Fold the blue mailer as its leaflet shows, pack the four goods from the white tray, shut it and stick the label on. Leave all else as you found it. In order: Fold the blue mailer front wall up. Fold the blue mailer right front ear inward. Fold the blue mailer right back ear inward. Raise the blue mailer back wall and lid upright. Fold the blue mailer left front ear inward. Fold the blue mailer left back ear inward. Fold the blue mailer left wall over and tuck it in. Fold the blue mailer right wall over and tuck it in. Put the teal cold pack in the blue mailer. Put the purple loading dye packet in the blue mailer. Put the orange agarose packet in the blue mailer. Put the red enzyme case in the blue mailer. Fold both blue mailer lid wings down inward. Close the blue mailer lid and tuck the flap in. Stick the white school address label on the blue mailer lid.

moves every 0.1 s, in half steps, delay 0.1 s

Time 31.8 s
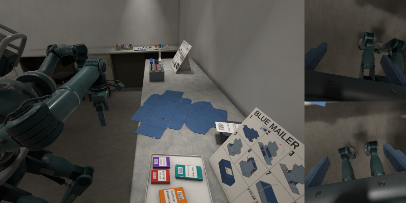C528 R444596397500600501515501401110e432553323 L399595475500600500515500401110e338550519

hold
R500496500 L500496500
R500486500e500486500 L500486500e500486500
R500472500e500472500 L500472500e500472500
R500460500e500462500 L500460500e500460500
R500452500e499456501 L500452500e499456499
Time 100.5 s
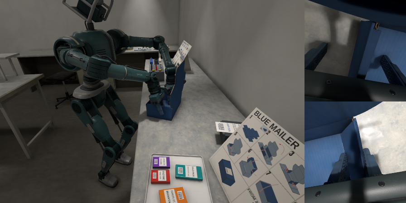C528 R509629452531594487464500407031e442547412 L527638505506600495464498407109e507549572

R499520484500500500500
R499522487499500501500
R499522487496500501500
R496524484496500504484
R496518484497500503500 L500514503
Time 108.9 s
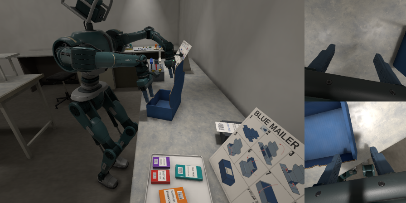C528 R490606453520598493467500406060e434535400 L532607549519598493466500406080e487535616

B505468529
B505466530
B505466529
B505468528
B505471526
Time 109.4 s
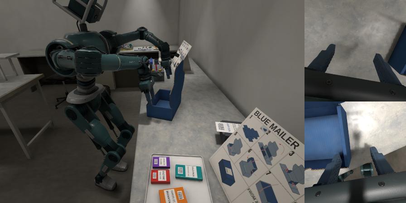C528 R494606446520598495477500403060e443535387 L525607545520598495477500403080e473535609

B504475523
B503480518
B502486512
B501493506
hold
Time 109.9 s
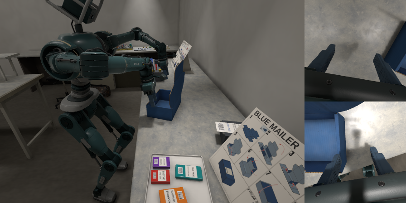C528 R497606441521598497485500401060e451535379 L520607543521598497484500401080e464535602

hold
R509502461 B500500500
R520504420
R523506400
R523506403499498499500
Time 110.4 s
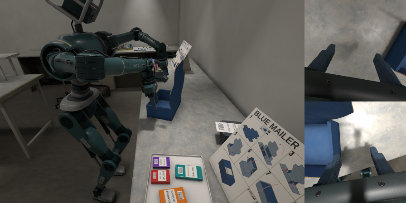C528 R499607433521598497485500401060e447536374 L520607543520598497485500401080e463535602

R523506406e454500464
R525506404
R525506404
R523506403
R522506404499498499500
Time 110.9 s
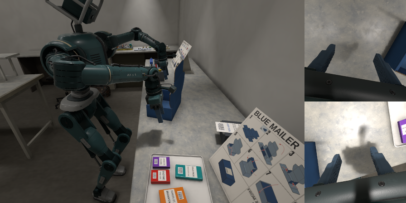C528 R505608407521598497486500401060e435538365 L520607543520598497485500401080e463535602

R523506406
R523506406e482506490
R523506406e489502494
R523506406e494506497
R525506404499498499500e500508500
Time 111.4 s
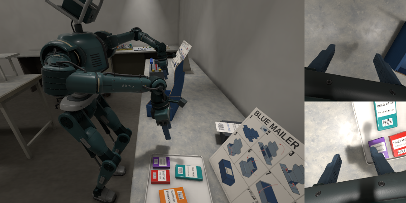C528 R512610378521598497487500401060e429541361 L520607543521598497485500401080e463535601

R523506403e506506503
R522506410e511510506
R514502445
R505500482
hold
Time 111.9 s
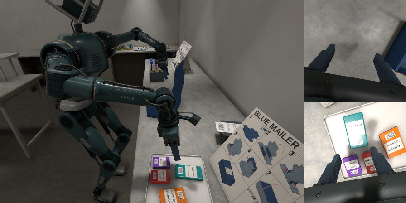C528 R517611358522598498488500401060e431543362 L520607543521598497485500401080e463535601

hold
R516524496500500500510
R531548492
R537560492
R534558492
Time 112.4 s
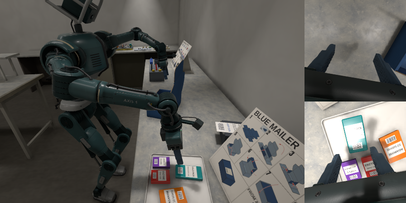C528 R520616358522598498488500401060e435545365 L520607543521598497485500401080e463535601

R530560494
R524560493
R514548497
R506532500
R500524500
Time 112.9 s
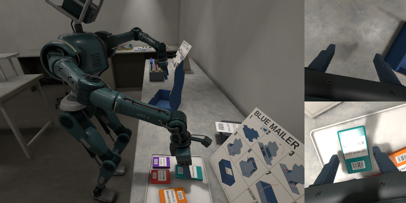C528 R527632356522598498489500401070e445556374 L520607543520598497485500401080e463535601

R499524499
hold
R500504500
hold
R500502500500500500497
hold
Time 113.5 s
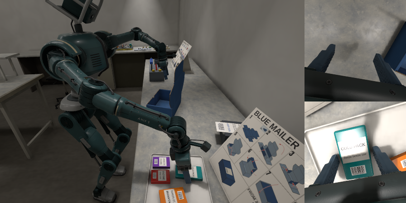C528 R527636356522597497488500401070e446558374 L520607543520598497485500401080e463535601

hold
R500502500500500500497
hold
R500502500500500500497
hold
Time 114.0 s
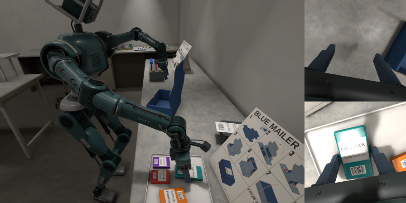C528 R527636356522597497488500401064e446558374 L520607543520598497485500401080e463535601

R500502500500500500497
hold
R500502500500500500497
hold
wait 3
R500478500
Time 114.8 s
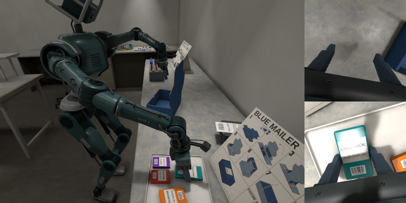C528 R527636356522597497488500401058e446558374 L520607543520598497485500401080e463535601

R500452500e490466484
R494420500e482448473
R486404505e471442467
R472412529500502500500
R461432557
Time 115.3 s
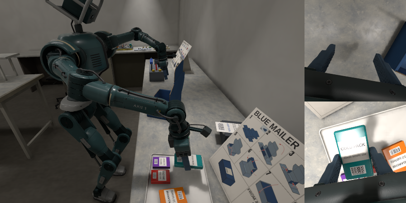C528 R525619357523597497488500401058e441549369 L520607543520598497485500401080e463535601

R454452577500502500500
R451468585
R451480591501502501500
R450486592501504501500e480480491
R451490594
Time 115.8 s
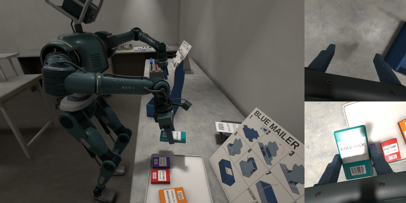C528 R511608381522597496485499401058e429539361 L520607543520598497485500401080e463535601

R451492594503502500500
R453492595503502500500
R454494597501504501500
R458494598
R464494598500504500500e535490519
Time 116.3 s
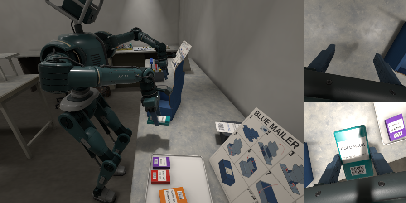C528 R499606404522597496483500402058e428537361 L520607543520598497485500401080e463535601

R468496600501506501500e545488526
R477498603501506501500e557486539
R491498603500508500500
R506498605500508500500
R516500604501508501500
